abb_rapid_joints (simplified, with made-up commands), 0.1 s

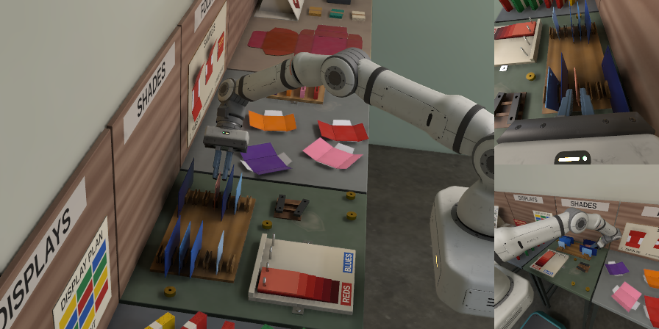R joints 31 77 46 38 85 46, 686 -221 78, 1 71 -71, 100 -1 1, 14. Torso joints 603. Base. Camera 413 1366 1067, 11 -85 -51, -99 -16 5
MoveAbsJ [31.2,77.2,45.6,37.8,85.4,46.0], v10, fine, tool0;
g_MoveTo 13.6;
Set_torso [602.7];
Set_base [0.0,0.0,0.0];

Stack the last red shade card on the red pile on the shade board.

MoveAbsJ [31.3,77.2,45.9,37.9,85.0,46.0], v20, fine, tool0;
Set_base [0.1,0.0,0.0];
